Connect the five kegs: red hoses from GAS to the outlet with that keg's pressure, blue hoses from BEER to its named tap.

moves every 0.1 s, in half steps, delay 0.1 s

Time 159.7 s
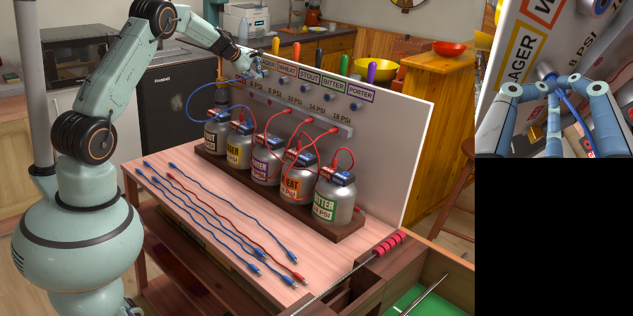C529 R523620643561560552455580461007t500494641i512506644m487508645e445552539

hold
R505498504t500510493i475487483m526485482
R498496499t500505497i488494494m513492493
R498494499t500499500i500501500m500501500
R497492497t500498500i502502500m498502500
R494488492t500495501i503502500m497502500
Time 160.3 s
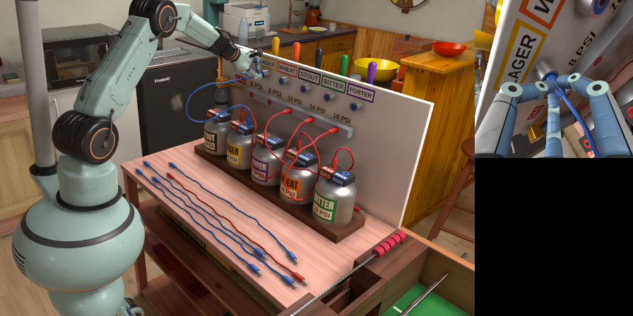C529 R522619643561560552455580461010t500494641i514507645m485509646e444550538

R486482483500502500500t500488503i507504500m494503500
R474474468500504500500t500486504i507505501m493504500
R463470454500506500500t500488503m495503500
R456470434500514500500t500492502i503503501
R453472419499520502500
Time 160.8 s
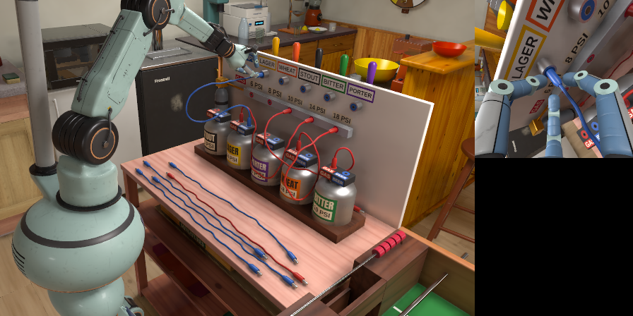C529 R517614636562559551454581463030t500479645i521511645m478513646e440543533

R453478409500524503500t500497501i501501501
R454486405500528503500m500500501
R458494403499528502500
R458498403499528502500
R460500401499528502500
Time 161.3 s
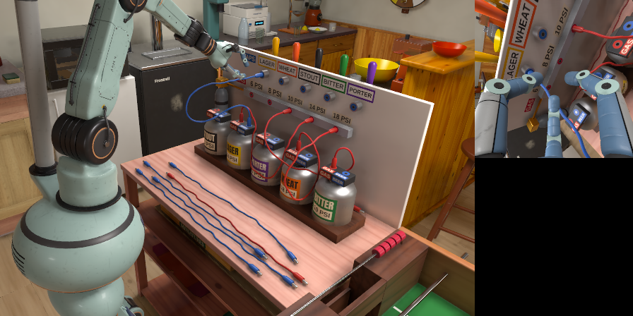C529 R505609612571560537446580474036t500475646i522513647m478513647e429531517

R463502401499528502500
R465506401499530502500
R468512401499530502500
R474518400499528502500
R481524398499528502500
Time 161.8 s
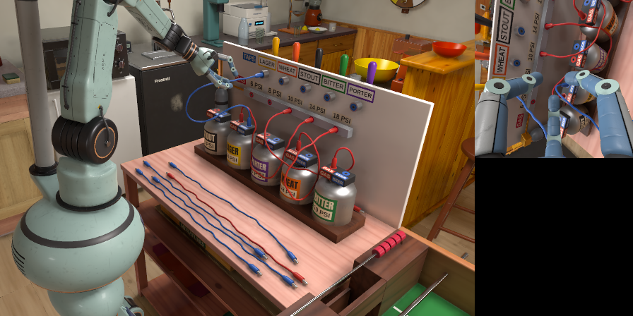C529 R495609584578560517441580489035t500474646i522513647m478513647e422525503

R488530402500528503500
R495536402499530504500
R503542403497530503500
R509548408499528502500
R517554410499528502500
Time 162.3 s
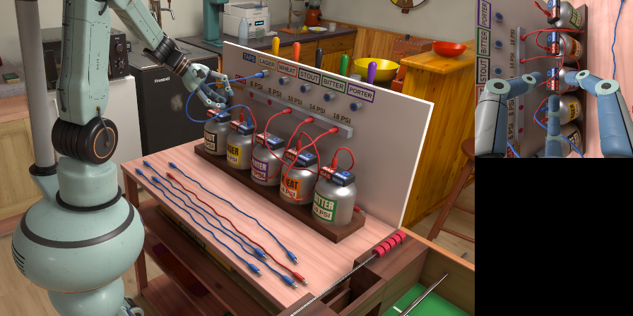C529 R492618557579561497439579505035t500474646i522513647m478513647e419523496

R524558415499528502500
R528562422499528502500
R533564426499528502500
R538566430500528500500
R541568432500528500500
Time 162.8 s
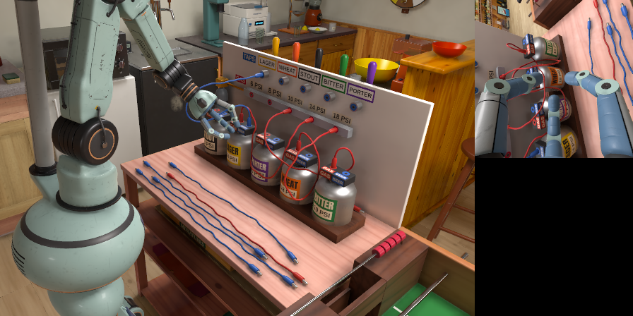C529 R499634533575562477441578520035t500474646i522513647m478513647e425525502

R545570436500528503500
R548572439500526503500
R549572442500526500500
R549572444500528500500
R551574449500526500500
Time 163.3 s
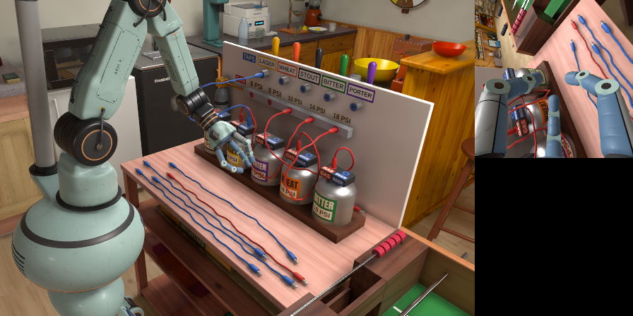C529 R513656513564563457448577536035t500474646i522513647m478513647e449538516

R552576447500526500500
R552576450500526500500
R552574453500526500500
R551576454502526501500
R554580457502526501500
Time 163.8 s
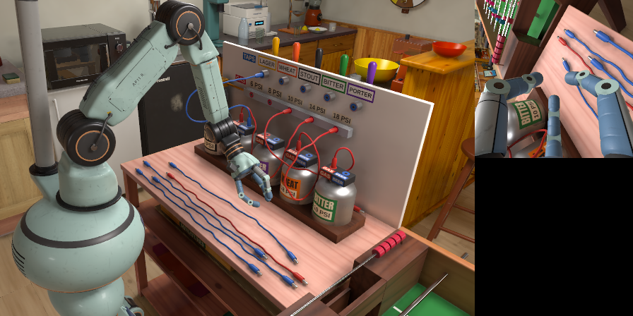C529 R527677499551564442459577549035t500474646i522513647m478513647e471557519

R555582462500526500500
R554582469500526500500
R548574480500522500500
R537560489500516500500
R527544496502510501500
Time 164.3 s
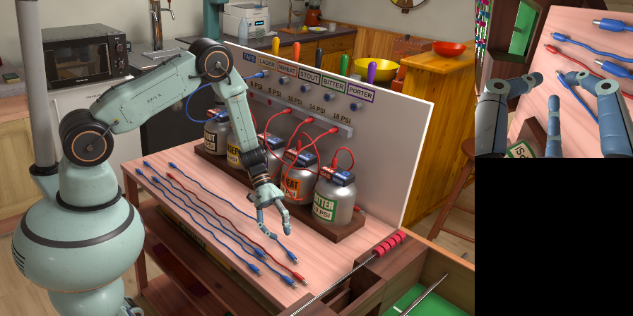C529 R539697490536564432470577556035t500474646i522513647m478513647e485576519

R518530500
R509514502
R502504501
hold
R500500500
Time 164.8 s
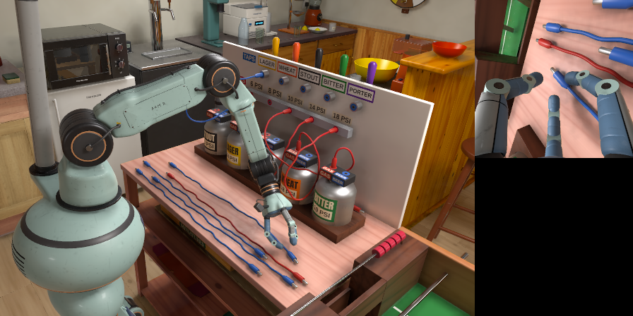C529 R544704490532564431472576558035t500474646i522513647m478513647e489584518

R501502498t500504501i496498500m504497500
R506514489
R511528481498498499500t500502500i498499500m502499499
R508530484t500507497i491495496m510494496
R502526494t500502500i498499500m501499500
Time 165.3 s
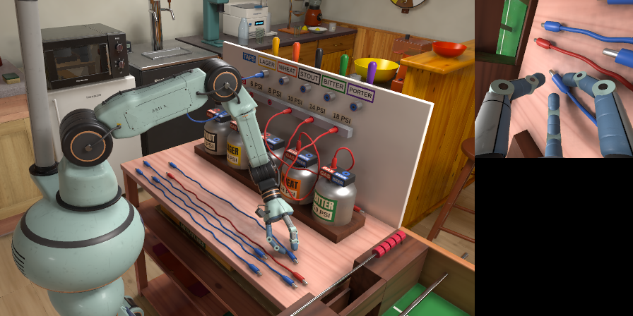C529 R545708487533564431472577557028t500478647i519511647m481511646e490587517

R500522500
R500522500t500498501
R500514500m498503501
Rm498505502
Ri502506502m498507502
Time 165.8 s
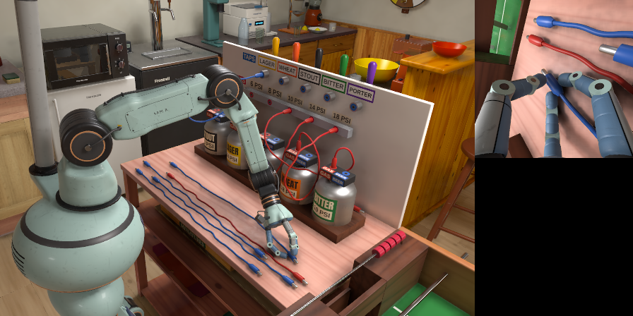C529 R545712487534564431472577557021t500479646i517506645m483506645e491592518

Ri502507502m497508502
Rt500505500i497503502m503504502
Ri497502501m503502501
Rt500505500i496502501m504502501
Rt500501500i498503500m502503500
Rt500505498i492500497m508500497
Rt500510494i485496492m515496492
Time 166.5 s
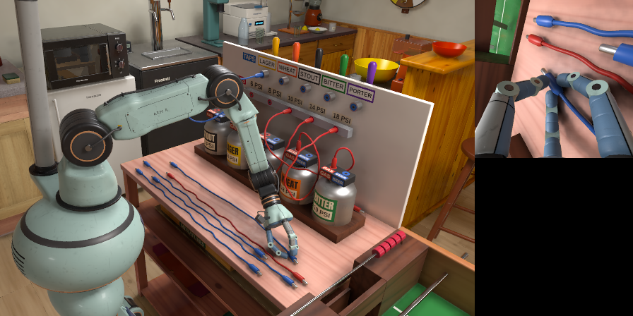C529 R545712487534564431472577557015t500484647i515504646m485504646e491592518

Rt500513493i482493490m518494490
Rt500511494
R500504500i483494491
hold
R498504499502500501500i483495491
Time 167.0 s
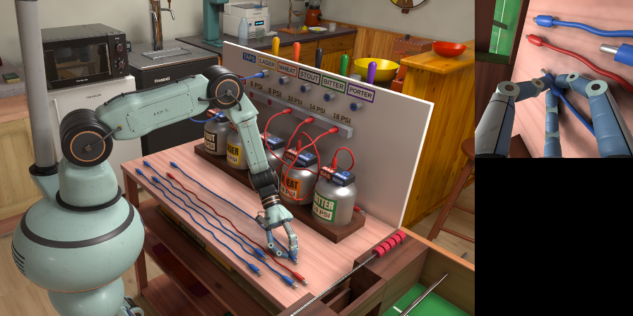C529 R545712487534564431472577557011t500487645i513503645m487504645e492592518

R498498499
R498492499
R497482497t500509495
R491470495503500500500
R485454493507502501500
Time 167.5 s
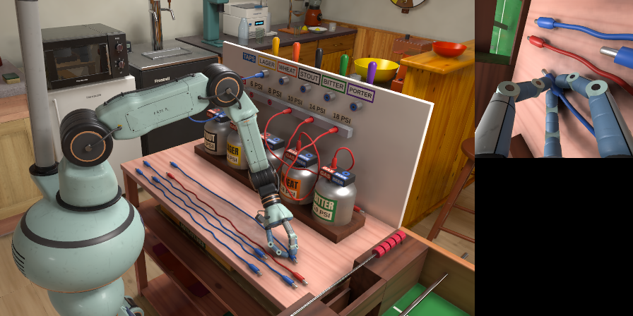C529 R545710487534564431472576558010t500488644i513504645m487504645e491588517

R481438492512504502500
R475422495520506504500t500508496
R470408501526508506500
R468402507528508507500i482495490m517494490
R467400514528508507500
